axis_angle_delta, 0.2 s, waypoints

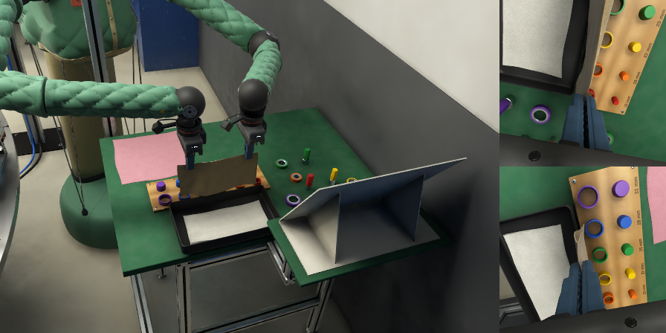R 835 -25 951, 0 0 -100, -96 29 0, 2. L 888 149 950, 0 0 -100, -96 29 0, 2. Base. Camera 1679 -519 1771, -58 50 -64, 60 80 7

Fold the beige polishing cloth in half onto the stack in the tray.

right position: 2.9 -1.2 -0.3; rotation: 0.07 -0.33 -0.94 0.7; gripper: 0.0
left position: 2.9 -1.3 -0.3; rotation: -0.01 0.89 -0.45 0.2; gripper: 0.0
base: 0.0 0.0 0.0
